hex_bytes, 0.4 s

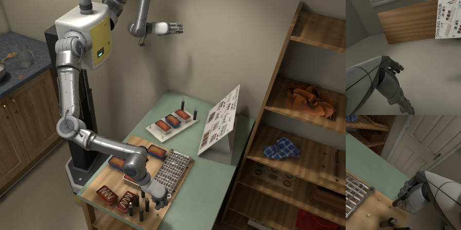R 9 1127 695, 1 100 0, 90 -1 -43, 9, tips 16 37 134, 26 61 136, 6 64 136, -11 56 131. L 42 730 1573, 53 37 76, -84 35 42, 104, tips 9 10 133, 25 -112 135, 6 -113 135, -11 -113 131. Camera 1245, 4 66 75, 100 -7 0

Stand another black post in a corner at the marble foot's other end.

B1461C78580C8114E3FFF800800800800800800800800800800800800800800800800800800000800800800800800800800800800800800800
